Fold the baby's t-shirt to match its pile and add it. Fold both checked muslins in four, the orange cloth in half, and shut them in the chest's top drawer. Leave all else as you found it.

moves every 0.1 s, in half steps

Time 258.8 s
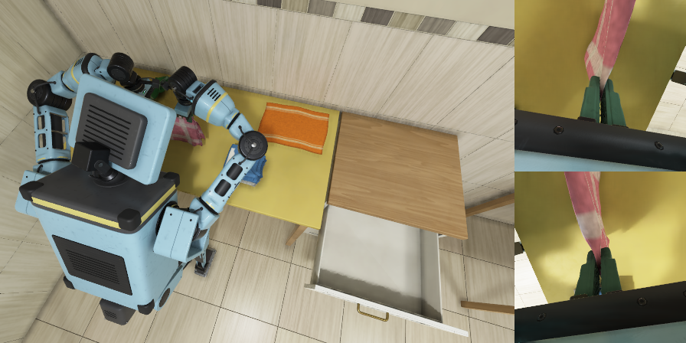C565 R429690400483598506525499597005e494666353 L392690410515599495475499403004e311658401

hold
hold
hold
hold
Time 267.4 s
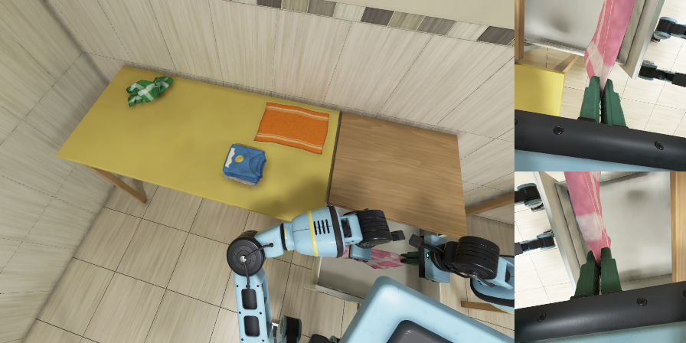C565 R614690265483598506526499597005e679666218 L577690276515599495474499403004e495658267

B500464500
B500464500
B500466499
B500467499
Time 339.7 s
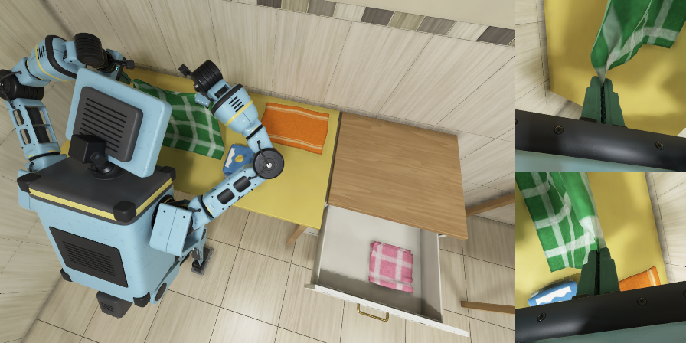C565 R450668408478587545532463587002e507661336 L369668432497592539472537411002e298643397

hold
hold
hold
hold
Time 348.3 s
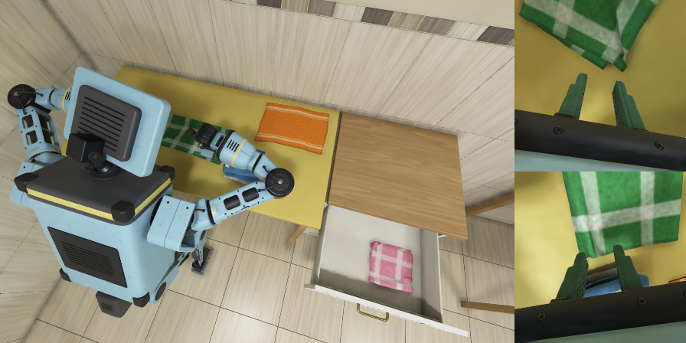C565 R450723382494596527528476593034e517681325 L365721409507597524497524403034e284667404

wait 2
R500500500
hold
L501502498
R501500498
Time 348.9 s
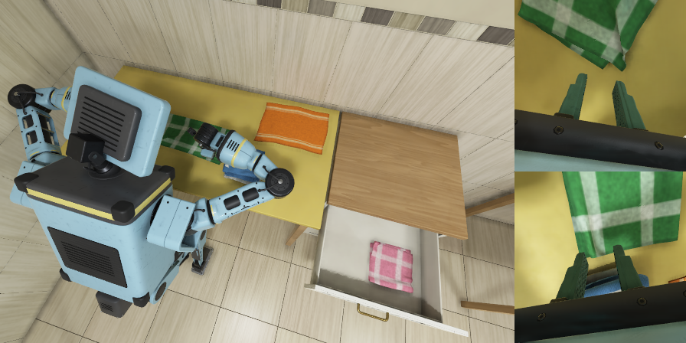C565 R450723382494596527528476593034e517681325 L364721409507597523497524403034e284667404

hold
hold
hold
R490494501499514502505 L509494515498516503504
R483490501500526504509 L518488531496532507509
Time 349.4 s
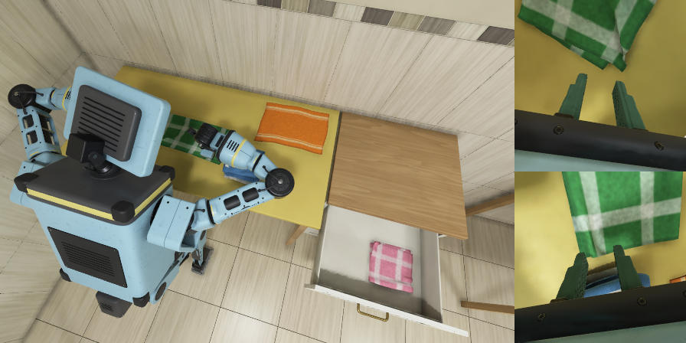C565 R449723381494596527532476592036e517681326 L365721410507597523493523403038e285667404

R477488502498530506500 L525488535496536507500
R477488502498532506505 L526488534497536508504
R477488502500532504500 L527488532497536508500e526490507
R476490504500530504504e485486526 L530490531497536508504
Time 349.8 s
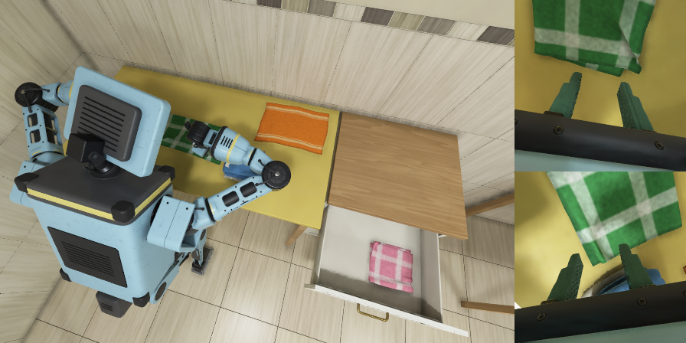C565 R445720382497596528554478581048e514679332 L371718418506598517465519408047e290666406

R475492505498530506500e485480526 L533490531497536508500
R475492505498530506505e482482529 L535492527496536507505
R472494506500530504500e481488533 L534494525497536505500
R472496506500532504504 L534496525498538506504
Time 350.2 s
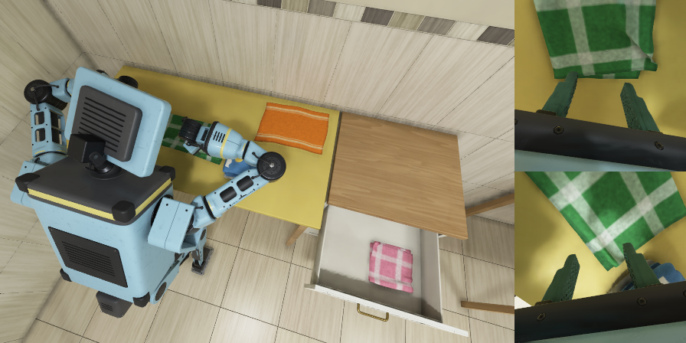C565 R439718383499596527572482567057e510675339 L378716424505599513440513421056e299666409

R471496508500532507500 L537496524497538508500
R471498508500530507504 L538500522496536507504
R470498509501530506500 L539500521497536505500
R469500511502530504504 L539500521498536503504
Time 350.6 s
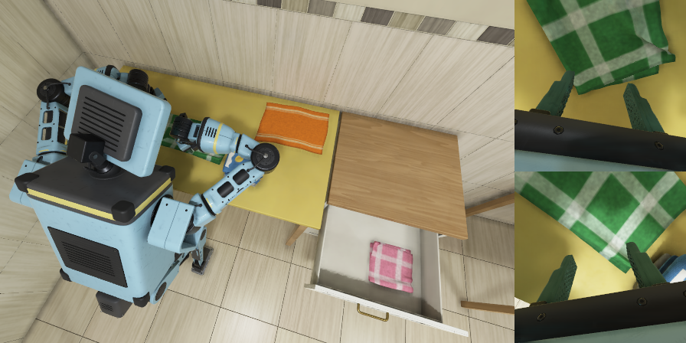C565 R432718385501596527587486548065e504674346 L386715429503600509420508441064e309667411

R466500512503530507500 L545502519498536503500
R466500512503530507504 L548502517496536502504
R465500513501532506500 L553502513497538501500
R464500515501532506504e462484533 L553502513497538501504
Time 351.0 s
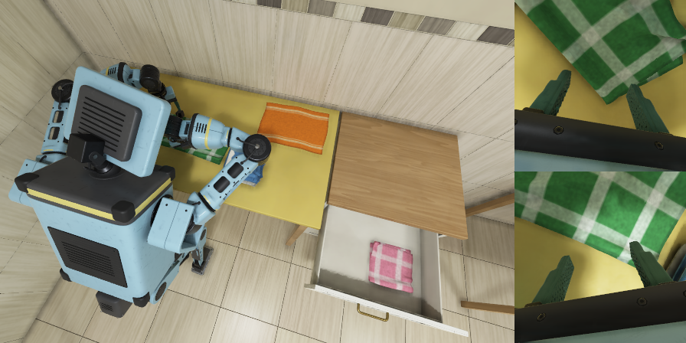C565 R425718387504596528596489525073e497672354 L397716433503600505406504466072e321669412

R462500514503530507500 L557504511498536503500e564502494
R462500514503530507503 L561504509498536503504
R461500515503530507500 L562502507497538501500
R458502518502530504504 L562508507496538502504
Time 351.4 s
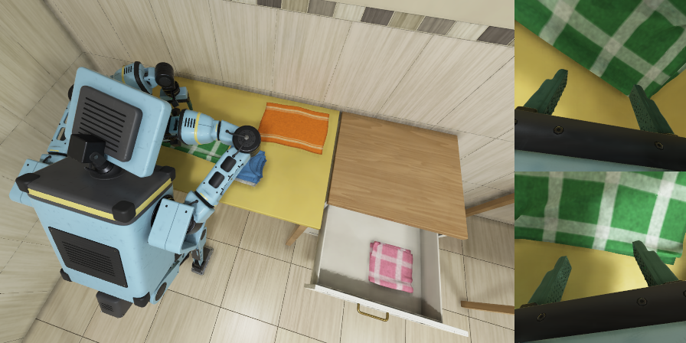C565 R417718391506596528600494502080e489670361 L410717435501600502400502494080e336671410

R458500518502530504500 L565508506496536502500
R460500517503528507500 L563508503497534501500
R476500511502518504500 L539506502500522500500
L513502501
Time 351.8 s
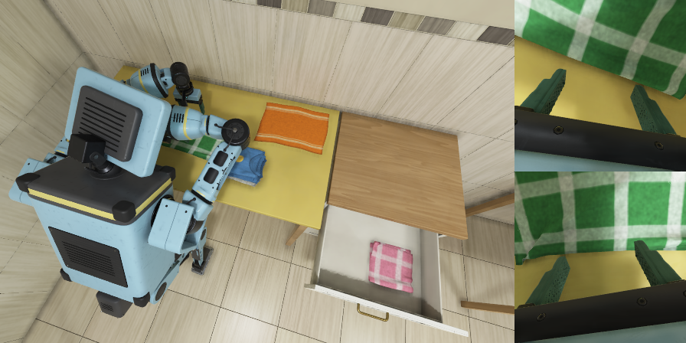C565 R409718394508596528598496482084e480669366 L422718436500600499402500517084e351673406

hold
hold
R504522505501506503500 L503522492500506500500
R506544509501514503500 L505542484500514500500e492514505
